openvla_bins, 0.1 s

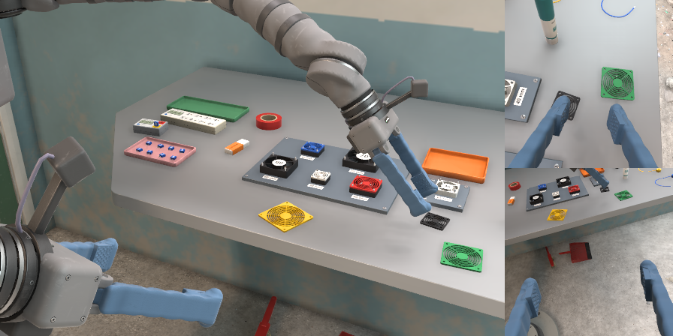R -96 107 537, 49 20 85, 81 26 -53, 124. L 277 46 914, 58 80 12, -43 43 -79, 48. Camera 537, -1 -88 -47

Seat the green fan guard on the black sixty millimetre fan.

128 128 128 128 128 128 255 136 136 117 125 129 121 100
